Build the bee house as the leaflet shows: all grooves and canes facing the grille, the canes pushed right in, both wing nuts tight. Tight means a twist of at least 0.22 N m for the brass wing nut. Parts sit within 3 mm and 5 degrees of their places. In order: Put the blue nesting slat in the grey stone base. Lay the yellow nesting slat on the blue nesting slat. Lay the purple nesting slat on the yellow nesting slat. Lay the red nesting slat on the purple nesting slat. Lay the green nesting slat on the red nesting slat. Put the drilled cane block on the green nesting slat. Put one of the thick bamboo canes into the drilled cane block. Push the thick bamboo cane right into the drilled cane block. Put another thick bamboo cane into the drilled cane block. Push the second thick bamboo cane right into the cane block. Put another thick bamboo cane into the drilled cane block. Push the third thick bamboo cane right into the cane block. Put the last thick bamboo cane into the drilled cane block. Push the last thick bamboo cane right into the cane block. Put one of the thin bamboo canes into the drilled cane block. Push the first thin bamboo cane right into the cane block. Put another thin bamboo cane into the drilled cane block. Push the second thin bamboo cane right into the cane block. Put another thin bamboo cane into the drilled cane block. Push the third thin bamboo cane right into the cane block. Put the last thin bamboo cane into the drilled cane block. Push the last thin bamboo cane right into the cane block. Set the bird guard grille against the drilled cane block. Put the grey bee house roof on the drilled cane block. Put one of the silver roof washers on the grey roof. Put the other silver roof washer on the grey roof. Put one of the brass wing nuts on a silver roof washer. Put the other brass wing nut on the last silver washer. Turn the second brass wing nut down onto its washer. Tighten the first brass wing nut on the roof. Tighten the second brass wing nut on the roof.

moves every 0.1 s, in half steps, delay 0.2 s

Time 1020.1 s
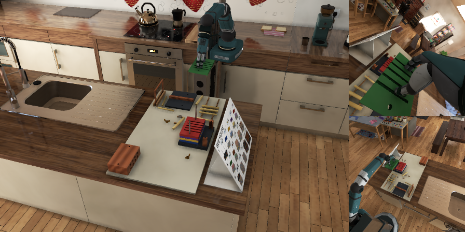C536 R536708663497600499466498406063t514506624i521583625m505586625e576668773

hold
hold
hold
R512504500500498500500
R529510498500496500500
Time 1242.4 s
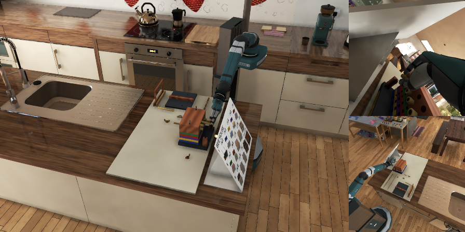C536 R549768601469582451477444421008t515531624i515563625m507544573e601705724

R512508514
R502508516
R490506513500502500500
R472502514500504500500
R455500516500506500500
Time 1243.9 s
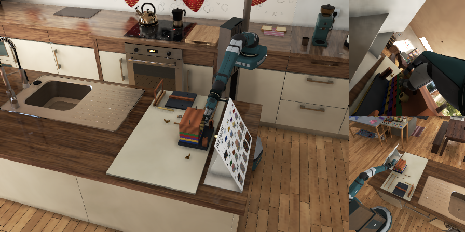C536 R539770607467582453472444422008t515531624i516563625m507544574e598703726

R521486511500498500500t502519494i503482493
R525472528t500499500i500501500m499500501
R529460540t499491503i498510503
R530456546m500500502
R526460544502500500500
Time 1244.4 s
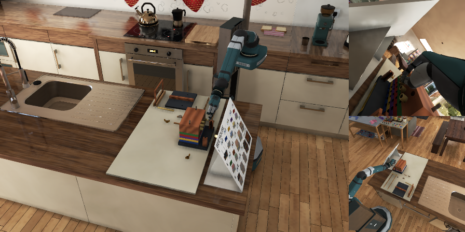C536 R545766611467582452473444422000t516539622i517554623m506544573e600697728

R516474534506500499500
R506488529513500496500
R496496542523502491500
R490496559536504487500
R486494577545504484500
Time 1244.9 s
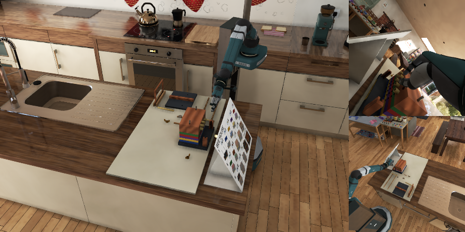C536 R550759620468584456473447419006t515532624i515561625m506544574e604682735

R483500584549504482500
R484516576545502482500
R485538563536502485500
R491568537524502489500
R494594517513500494500
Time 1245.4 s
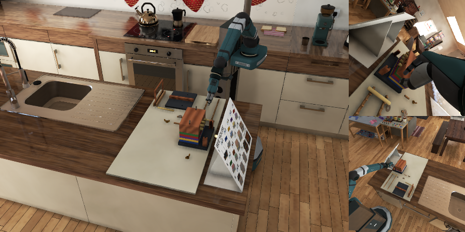C536 R547760641480598491466484407006t515532624i515562625m506544574e603675743

R497602508
R498592502
R500568502
R500542502
R500520500
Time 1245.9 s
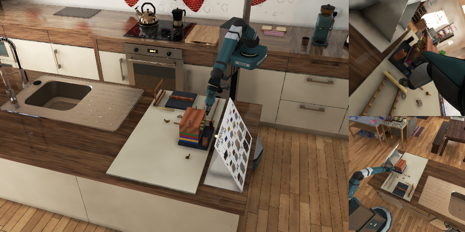C536 R546783646486599502465497406006t515532624i515562625m506544574e598684737

hold
hold
hold
R502508500
R504518501498500500500
R502528500
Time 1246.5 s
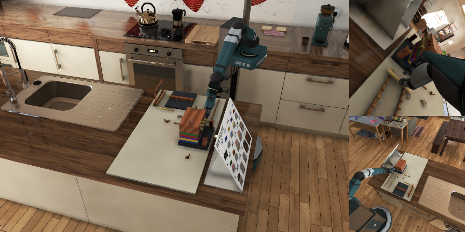C536 R546789646485599502465497406006t515532624i515562625m506544574e597686736

R502528498
R500524498
R500518500
R500510502
hold
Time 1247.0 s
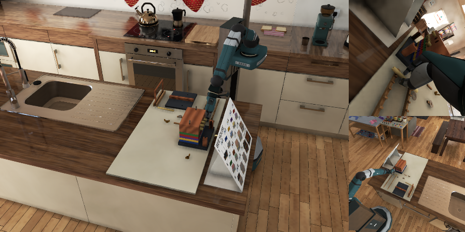C536 R546795646486599502465496407006t515532624i515562625m506544574e597690734

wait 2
Rt500505500i500496500
hold
Rt500505500i501496500
Rt500502499i500498499
Rt501506498i501495498m500500498
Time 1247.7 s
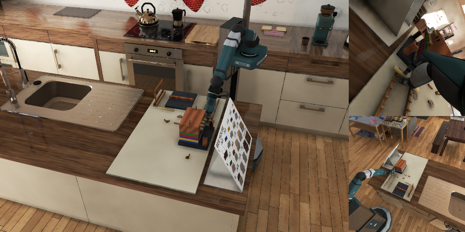C536 R546796646485599501465496407002t515534625i516559625m506544574e596690734

Rt501510497i502491497m500500497
Rm500500497
Ri501491497m500500497
Rm500500497
Rm500500497
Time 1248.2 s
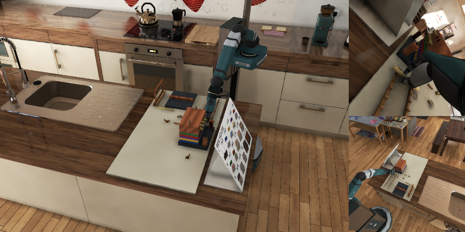C536 R546796646485599501465496407000t516536624i517558625m507544571e596690734

Rt501509497m500500497
R500492500
R500482500m500500497
R505462495498500502500
R510438485494500503500m500500497
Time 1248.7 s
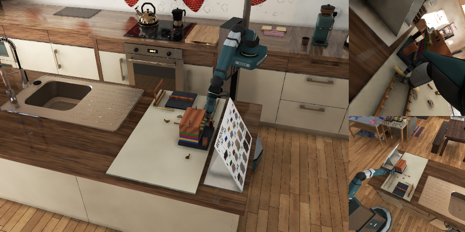C536 R546796646485599501465496407000t515536624i516558625m507544567e596690734

R515418476489498505500
R518406470485498506500
R521402466483498506500
R521404461483498506500
R524412455481496507500
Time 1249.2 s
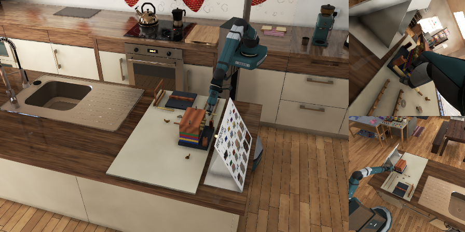C536 R549778641482598493466488407000t515536624i516558625m507544564e601681738

R529426447477496507500
R532452442473496506500
R533482438471496508500
R523508434477496507500
R507528436485496504500
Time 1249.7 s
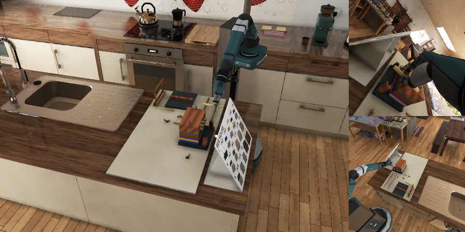C536 R555757628477594474470468410000t515536624i516558625m507544564e607676739

R494540443
R485544448
R484536457498500500500
R484528472
R488514486
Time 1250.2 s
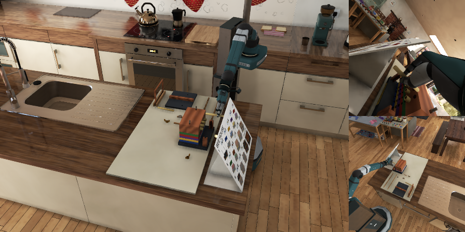C536 R556764611475589462474457414000t515536624i516558625m507544564e605689730

R495506495
hold
hold
hold
R500500502500500502500
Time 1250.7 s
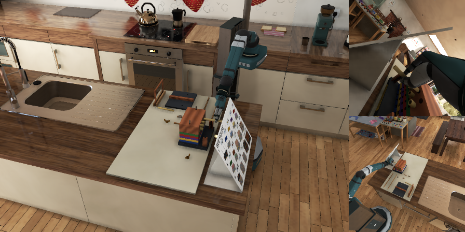C536 R554767607475589462474456414000t515536624i516558625m507544564e603696727

R500502502
hold
hold
hold
R496500503
R489500505
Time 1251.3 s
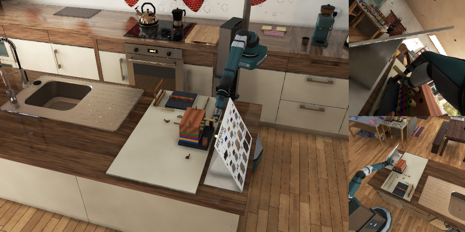C536 R554768607474589462474456414000t515536624i516558625m507544564e603696727

R490500503
R492500501500500502500
hold
R498498502500500500500
hold
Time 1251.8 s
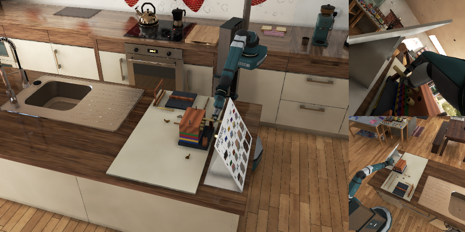C536 R552768608473589462474456414000t515536624i516558625m507544564e603696727

R500500500
R500500500
R492500503
R483498506500502502500
R471498508502504502500
R462500511
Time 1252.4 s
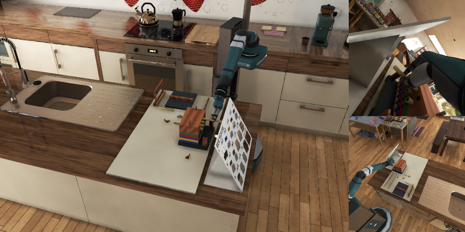C536 R550768608473589462474456414000t515536624i516558625m507544564e602696727

R462500511504504501500
R470498510504504501500
R485500506
R494500503
hold
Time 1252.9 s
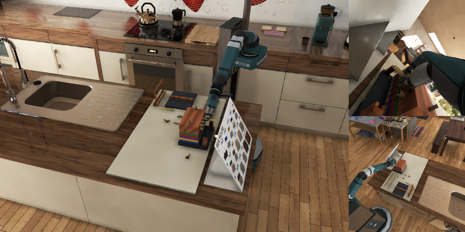C536 R543768611471589465472457414000t515536624i516558625m507544564e599698728

hold
Rt500507498i501493498m500501499
Rt500502499i500498499m500500499
Rt500499500i500501500m500499500
Rt500497500i500503500m500499501
Rt501497500i500503500
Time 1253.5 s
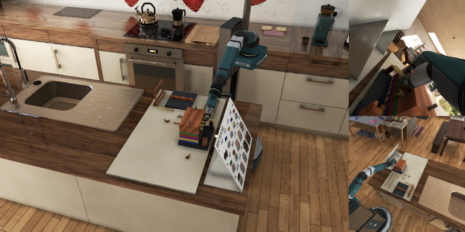C536 R542768611471589465471457414000t515536624i516559625m507545563e599698728

Rt500498500
Rt500497500m500500502
Rm500500507
hold
Ri500501500m500500503
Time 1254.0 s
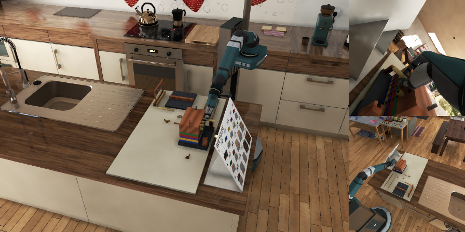C536 R542768611471589465471457414006t515532624i516562625m507544564e599698728

R502500498m499500502
R513500496500498500500m499500502
R525500493500496500500
R542500488500494500500m500500502
R555500483500492500500m500500502
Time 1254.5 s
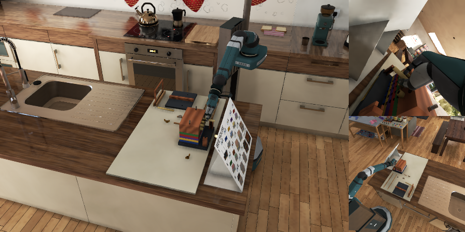C536 R543768611471589465472457414008t515531624i516563625m506543571e599698728

R548500486500494500500m500500502
R533500494500496500500
R522504505
R512508514
R502506516
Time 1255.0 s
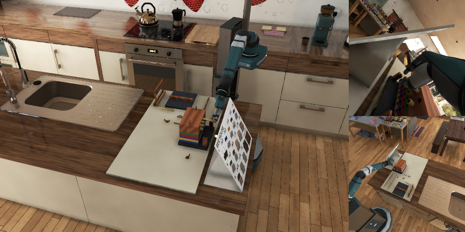C536 R554768608473589464476457413008t515531624i516564625m506543574e603696727

R488504515500502500500
R470502514500504500500
R456500514500506500500
R449500515500508500500
R451500516500508500500
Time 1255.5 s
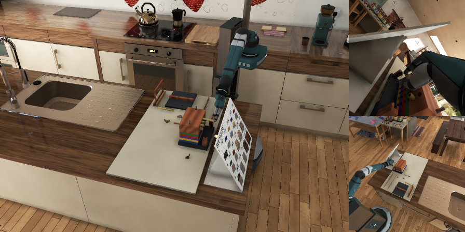C536 R553769611473589464476457413008t515531624i516564625m506543574e603694728

R464500511
R479500507500504500500
R489500505
hold
Ri499500500
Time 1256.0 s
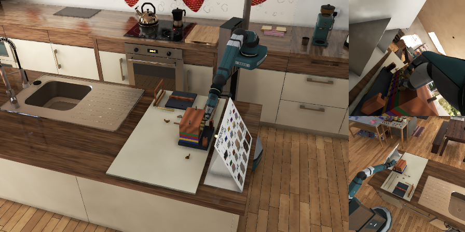C536 R542769615471589466471457414008t515531624i516564625m506543574e599695729

hold
R500500500t499499500
R508500499500498500500t499505499i500496499
R517498496t501512497i502489497m500500497
R520494501500498500500t502519494i503482494
R519488509500498500500m500500497
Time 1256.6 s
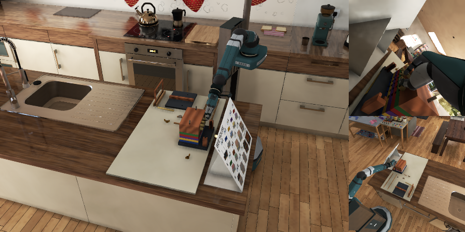C536 R543769615471589465471457414005t515533624i516561625m506543574e599695729

R521476523t499490503i498509503m500500502
R525464538
R527454556504500499500
R519456569509502495500m500500501
R495472580518508488500t500499500m500500501
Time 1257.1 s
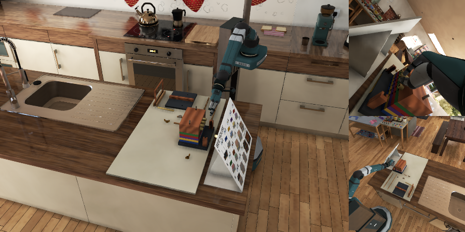C536 R549763620471589465472457414003t515534624i516560625m506543573e602687733

R472494589524512483500
R462522588527514481500
R460546583527514481500
R464568574525514481500
R467578564522512485500
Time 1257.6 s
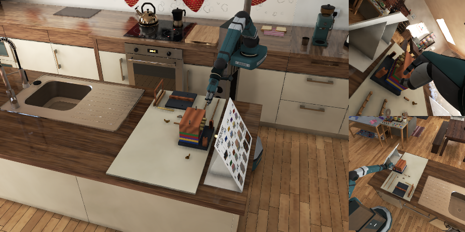C536 R546760641479596481462474411006t515532624i515562625m506544574e603673744

R470578557518510486500
R475570547514510488500
R481552536511506491500
R487532522507504495500
R492512511
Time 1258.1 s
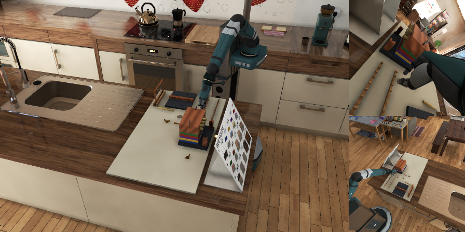C536 R538781659493600501449497414006t515532624i515562625m506544574e596678744

hold
R500500502
hold
hold
B493500506
B480500517
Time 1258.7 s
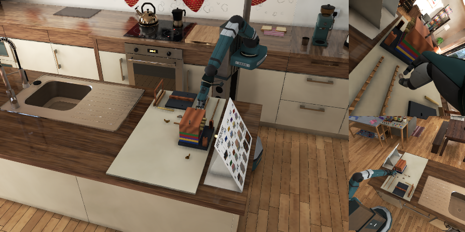C536 R537784661494600503448500414006t515532624i515562625m506544574e595680743

B466499525
R496500503 B455499529
B446499536
B440499543
R500500500 B439499547
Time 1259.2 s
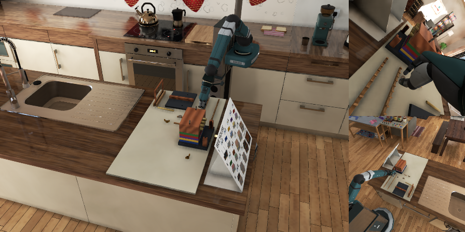C536 R539784661494600503458500409006t515532624i515562625m506544574e589680748

B441499547
B447499543
B455500537
B467500527
B481501517
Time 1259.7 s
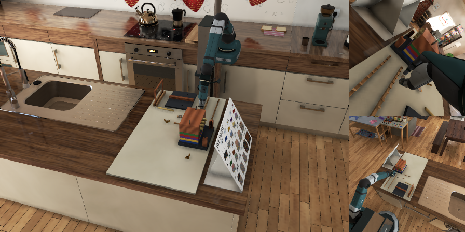C536 R538784663493600501474500403006t515532624i515562625m506544574e572680757

R500500498 B491501505
B488501495
B474501485
B459502476
B449502470
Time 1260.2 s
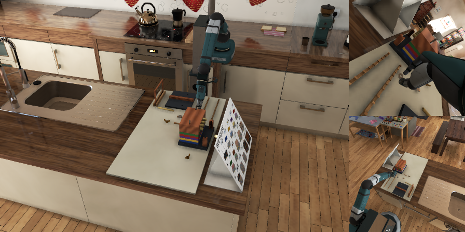C536 R535784664493600501477500403006t515532624i515562625m506544574e564680760

R500500502 B446502469
B448502470
B456502474
B469501483
R504498499 B485501493
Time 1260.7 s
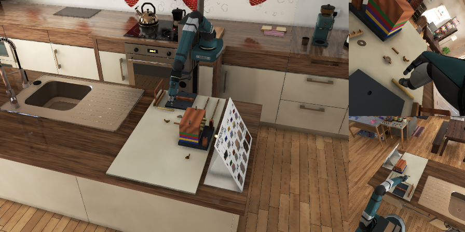C536 R488784678493600502465500406006t515532624i515562625m506544574e532680769

hold
R504500499
hold
hold
hold
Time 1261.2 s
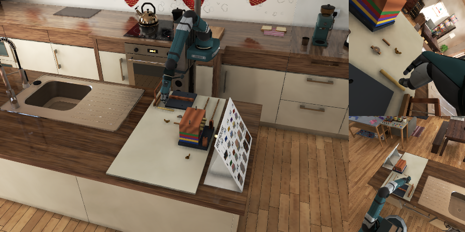C536 R480784682493600502464500407006t515532624i515562625m506544574e522680773

hold
R500508500 B500500500
R500520500
R502538500
R502548500
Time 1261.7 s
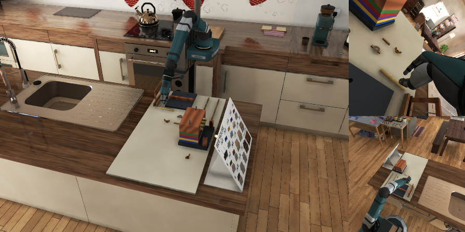C536 R480785682493600502464500407006t515532624i515562625m506544574e522680773

R502544500
R500534500
R502526502
R500518500
hold
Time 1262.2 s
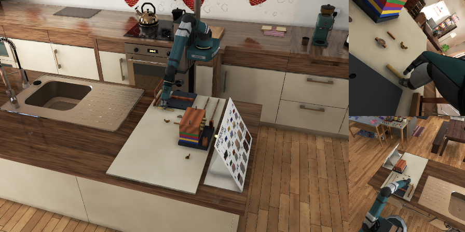C536 R480795682494600502464500407006t515532624i515562625m506544574e521685769

R500502500
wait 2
Rt500505500i501496500
hold
Ri501496500
Rt500502499i500497499m500500499
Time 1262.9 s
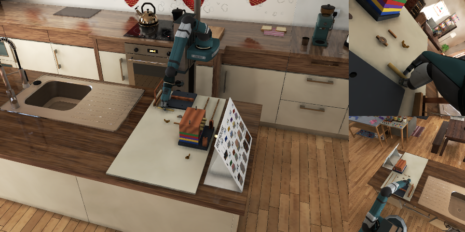C536 R480798682494600502464500407005t515532624i516561625m506544574e520687768

Rt500504498i500495498m500500497
hold
Rt500505499m500500497
Rm500500497
Rm500500497
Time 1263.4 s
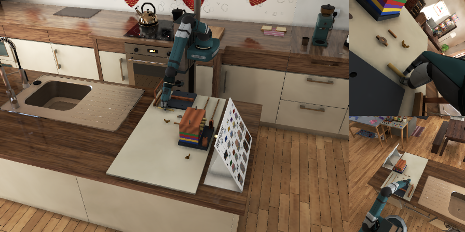C536 R480798682494600502464500407000t515535624i516558625m506544572e520687768

Rm500500497
hold
R500500498
R499500494
R497500490
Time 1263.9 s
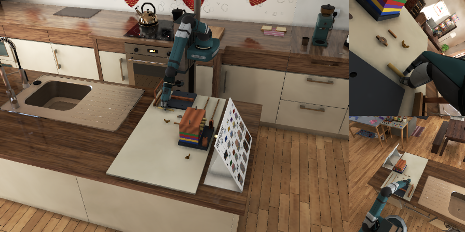C536 R480798682494600502464500407000t515536624i516558625m506544568e520687768

R496500487
R496500485
R496500485
R498502486500498500500
R498502486
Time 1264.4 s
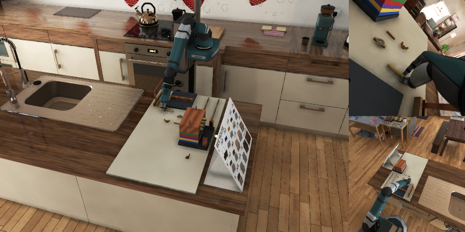C536 R479798679494600502464500407000t515536624i516558625m506544568e520689767

R498502486
R498502488
R497502492
hold
hold
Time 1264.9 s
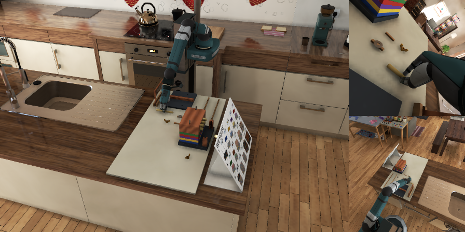C536 R479798676494600502464500407000t515536624i516557625m506544568e520691766

hold
Rt501502500i500499500m500500499
Rt500499500i500499500m500500501
Rt500498500i500502500m500500501
Rt500498500i500503500m500500501
Rm500500499
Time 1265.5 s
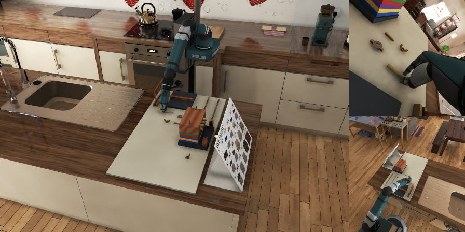C536 R478798675494600502464500407001t515535624i516557625m506544567e519692765

Rt500499500m500500499
hold
hold
Rt500498500
hold
